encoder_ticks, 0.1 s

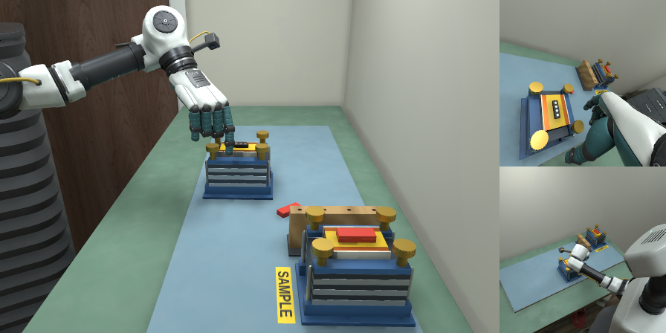R joints 8 22 97 -13 -93 71, 420 -450 126, 1 1 -100, 28 -96 -1, 59, tips 15 -4 124, 15 96 125, 6 44 75, -10 40 66, -21 39 60. Torso joints 449. Base. Camera 146 -1115 398, 43 80 -41, 88 -48 -1
2134,2297,3154,1899,990,2856,59,15,-4,124,15,96,125,6,44,75,-10,40,66,-21,39,60,449,0,0,2048

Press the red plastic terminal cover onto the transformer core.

2092,2356,3216,1976,1012,2806,44,15,7,120,15,83,115,6,44,74,-10,40,66,-21,39,59,449,0,0,2048
